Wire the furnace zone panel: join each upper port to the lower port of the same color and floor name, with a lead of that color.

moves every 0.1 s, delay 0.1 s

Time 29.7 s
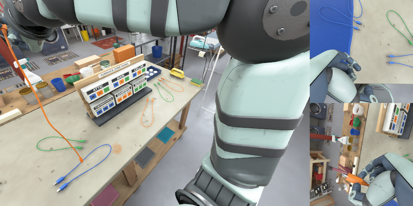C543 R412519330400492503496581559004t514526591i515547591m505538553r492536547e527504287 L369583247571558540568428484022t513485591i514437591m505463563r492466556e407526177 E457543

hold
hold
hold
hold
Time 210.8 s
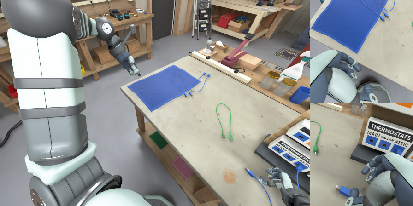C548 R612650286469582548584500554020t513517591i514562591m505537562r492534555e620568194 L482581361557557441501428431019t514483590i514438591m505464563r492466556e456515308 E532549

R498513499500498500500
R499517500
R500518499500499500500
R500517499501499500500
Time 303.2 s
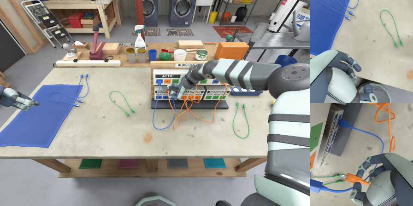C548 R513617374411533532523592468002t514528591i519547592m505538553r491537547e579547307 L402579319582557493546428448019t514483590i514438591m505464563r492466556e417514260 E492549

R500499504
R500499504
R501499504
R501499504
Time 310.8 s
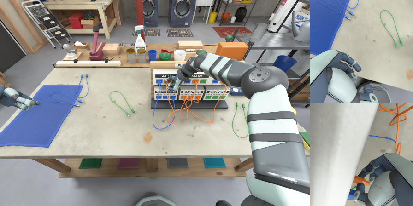C548 R512617391419537546522591465000t509530589i515548592m505538553r491537547e567552314 L402579320582557493546428448019t514483590i514438591m505464563r492466556e416515262 E492549

R505499508502495500500
R506498508500495500500
R506496508498496500500
R505495507497498500500
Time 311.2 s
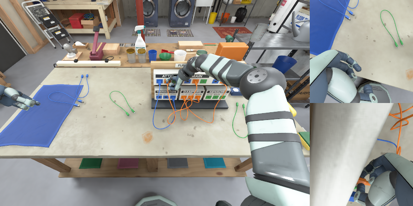C548 R514617391416537540524591467000t508531590i515548592m505538553r491537547e567553314 L402580320582557493546428448019t514483590i514438591m505464563r492466556e417515262 E492549

R502494505497500500500
R501494505498503500500
R500495505501504500500
R499496505503503501500
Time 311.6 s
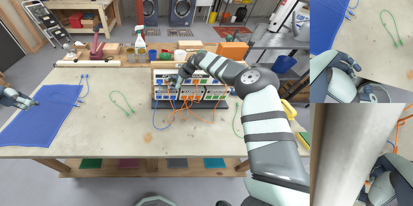C548 R513617391417540539524589461000t508531590i515548592m505538553r491537547e564554315 L402579319582557493546428448019t514483590i514438591m505464563r492466556e417515261 E492549

hold
hold
hold
hold
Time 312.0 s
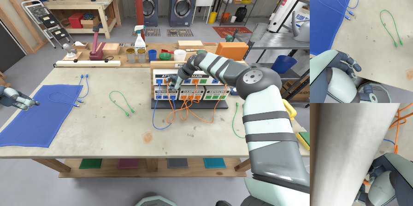C548 R513617391417538541523590462000t508531590i515548592m505538553r491537547e564553315 L402579319582557493546428448019t514483590i514438591m505464563r492466556e417515261 E492549

R500496504 L502503499501502500500
R500496502 L504507497503504500500
R500496500 L506513495505507500500
R500496499 L508518492507510501500
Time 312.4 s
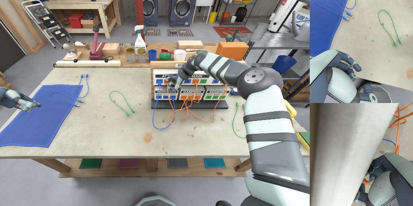C548 R513617391417538541523590463000t508531590i515548592m505538553r491537547e565553314 L403582318581557491543430443019t514483590i514438591m505464563r492466556e417515262 E492549

R500495499501500500500t508515491i503485489m500500502r500499502 L509523489509513501500
Rt507502499i501498496m500500505r500498505 L511526487510515500500
R501495498t505493501i499507499m500499508r500499506 L511527487510516500500e497506507
R503496495t505491502i498508500r500498506 L511527489510516501500e495508508
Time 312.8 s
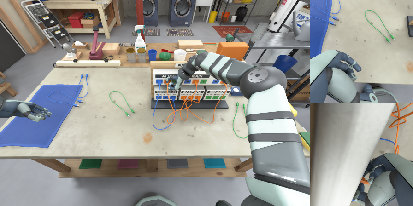C548 R513616390417538542523590463001t511530590i516550592m505537556r491535550e566552313 L407593313578560482530439427019t514483590i514438591m505464563r492466556e419516265 E492549

R506496488t503490502i498507500m500500504r500499506 L511527494510516501500
R509497482t501496500m500500502r500499503 L511528498510516501500
R512497475i500501500 L510527502511516501500
R514497468t500501499i500499500r500500499 L509527505511515500500e487520513
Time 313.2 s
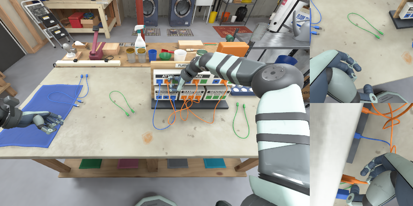C548 R516615385417538542523590464014t515521591i514558592m505537562r492534556e571549310 L412605312572564474511452413019t514483590i514438591m505464563r492466556e417521270 E492549

R513496461 L509527506510515500500e484520510
R511496457 L509527507510516501500e487522512
R511495458501498499500 L508527507510516501500
R512494462503496498500t500498500i500502500 L508527508510515501500
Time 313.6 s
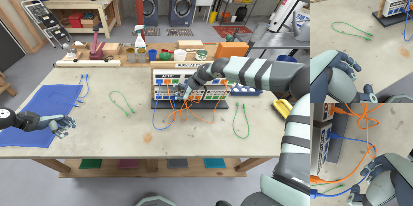C548 R522613368417538542523590464013t515522591i514557592m505537562r492534555e586543302 L415618315564569468490466407019t514483590i514438591m505464563r492466556e412529275 E492549

R513492470505493497500t499495500i499505500 L508527512511515500500
R515489479506490495500 L508528515511516500500
R516487487508488494500 L507528519510516500500
R517485492509487494500 L507528522510515500500e489536509
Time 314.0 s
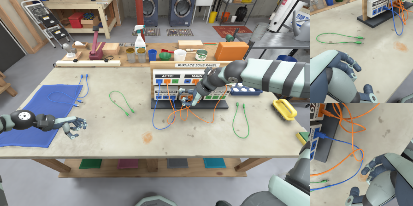C548 R528610357415539535532591475019t514518590i514562592m505537562r492534555e595539293 L418630321556575465467481408019t514483590i514438591m505464563r492466556e408542282 E492549

R518484493509486494500 L506527525510515501500e488540508
R519484493509485494500 L506526526511515501500
R520484494509485495500 L506524523510514500500
R520484494509485495500 L506520520508511500500
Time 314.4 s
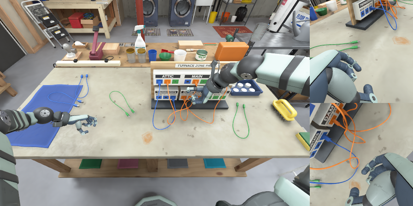C548 R536603354412542522543590497020t514517591i514562592m505537562r492534555e598534286 L420643333547581465446494416019t514483590i514438591m505464563r492466556e404560286 E492549

R519483493508485495500 L504514514506508500500
R519483493508484495500 L502509508504505500500
R519483493508484495500
R520483493507484496500
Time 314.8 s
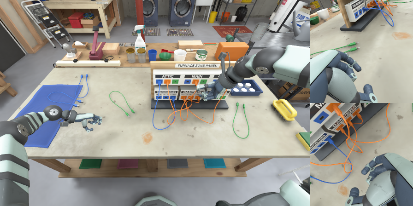C548 R545597351412547507547586519020t514517591i514562592m505537562r492534555e600531279 L421649339543584466437500422019t514483590i514438591m505464563r492466556e402576286 E492549

R520484493507484497500
R519484494507484497500
R518484494507483497500
R518484494507483497500
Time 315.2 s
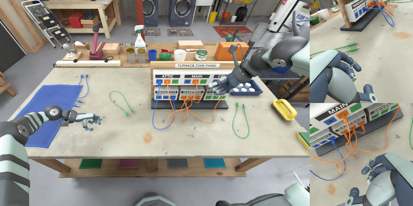C548 R553590348415551491544581539020t514517591i514562592m505537562r492534555e601528274 L421649339543584466438500422019t514483590i514438591m505464563r492466556e402576286 E492549

R518484494506483498500
R518484493506483499500
R516486494506485499500
R513489495505488499500
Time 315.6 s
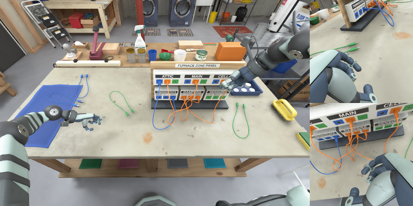C548 R562583346420555475534575557020t514517591i514562592m505537562r492534555e600524271 L421649339543584466438500422019t514483590i514438591m505464563r492466556e402576286 E492549

R509492496503491499500
R505494497502494500500
R502497498501497500500
hold
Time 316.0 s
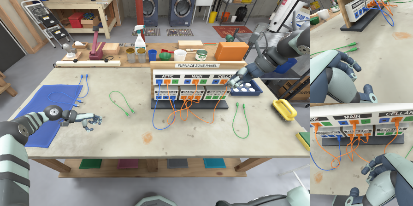C548 R565580345424557468527572564020t514517591i514562592m505537562r492534555e598523270 L421649339543584466438500422019t514483590i514438591m505464563r492466556e402576286 E492549

hold
hold
hold
R499499498
L501499498
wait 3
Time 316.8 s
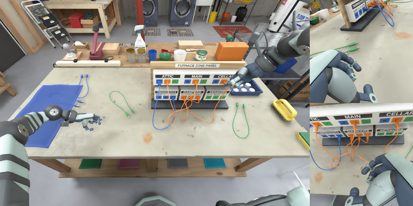C548 R565580344424557468527572564020t514517591i514562592m505537562r492534555e598522270 L421649339543584466438500422019t514483590i514438591m505464563r492466556e402576286 E492549

B503500495
B512498482
B524496466
B534494453
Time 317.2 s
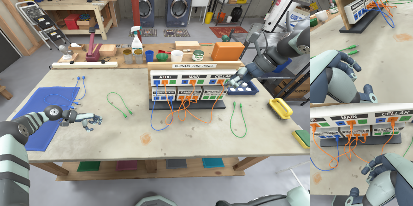C548 R565579345424557468527571565020t514517591i514562592m505537562r492534555e598523273 L421648340543584466438501422019t514483590i514438591m505464563r492466556e402576286 E492549

L502501504 B538493447
B535493450
B527495461
B515497478
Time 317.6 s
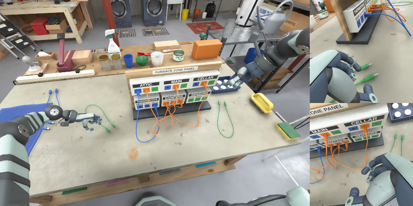C549 R565581344424557468527572563020t514517591i514562592m505537562r492534555e597522268 L421649338543583465438499422019t514483590i514438591m505464563r492466556e401576280 E492549

R499495489
hold
hold
hold
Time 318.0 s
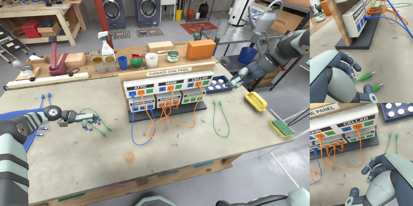C548 R565579344424557468527572565020t514517591i514562592m505537562r492534555e598522270 L420648338543584466438500422019t514483590i514438591m505464563r492466556e402575287 E492549

hold
hold
hold
hold
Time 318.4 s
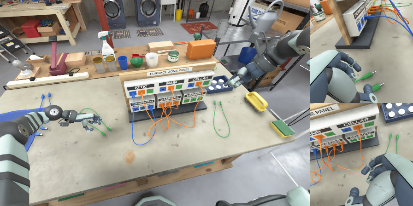C549 R565580344424557468527572564020t514517591i514562592m505537562r492534555e598522270 L421649338543584466438500422019t514483590i514438591m505464563r492466556e402576285 E492549

hold
hold
L500504499
L500509498500499500500
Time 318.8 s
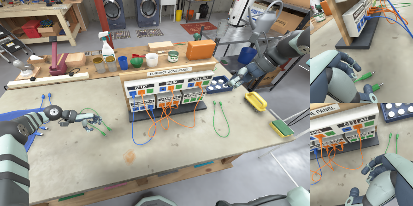C548 R565580345424557468527572564020t514517591i514562592m505537562r492534555e598522271 L421649339543584466438500422019t514483590i514438591m505464563r492466556e402576287 E492549

L500514497
L501517496
L501519496
L501518497
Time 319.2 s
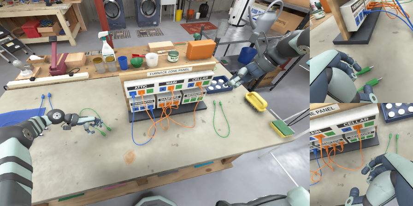C548 R565580344424557468527572564020t514517591i514562592m505537562r492534555e598522270 L421656338543584466438500421019t514483590i514438591m505464563r492466556e402581286 E492549

L500513498
L500508499
hold
hold
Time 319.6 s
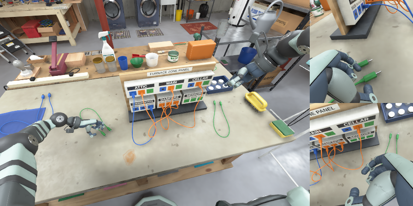C548 R565580344424557468527572564020t514517591i514562592m505537562r492534555e598522270 L421661338543584466439500421019t514483590i514438591m505464563r492466556e402588284 E492549

hold
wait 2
L502499498
hold
hold
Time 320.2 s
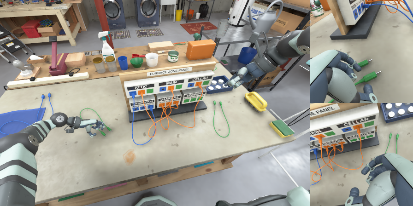C548 R565580344424557468527572564020t514517591i514562592m505537562r492534555e598522270 L421661338543584466439500421019t514483590i514438591m505464563r492466556e402588284 E492549

hold
Lt500497500i500503500
L501500499t500498500i500502500
L502502499t501495499i501505499m500500498r500500498
L503503499t500498500i500502500m500499500r499500500
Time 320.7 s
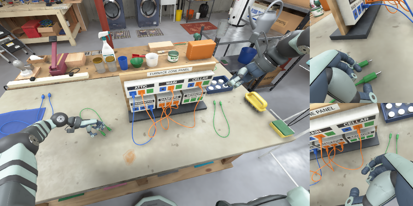C548 R565580344424557468527572564020t514517591i514562592m505537562r492534555e598522270 L421661338543584467438500421016t514481590i514440591m505464562r492466556e402588284 E492549

L504503499t500499499i500503499m500500499r499500500
L504503499t500502501i500500501m500500501r500500501
L503503499t500501500i500501500
L503503499500501500500i500499501
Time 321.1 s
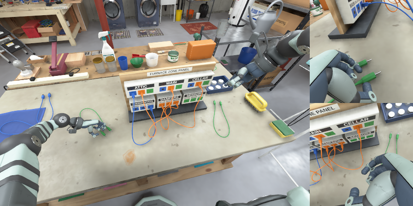C548 R565580344424557468527572564020t514517591i514562592m505537562r492534555e598522270 L422663339543584466438500421014t514480590i514443591m505463562r491466555e403590285 E492549

L503503499i500499500
L502503499
L501504498
L501504498
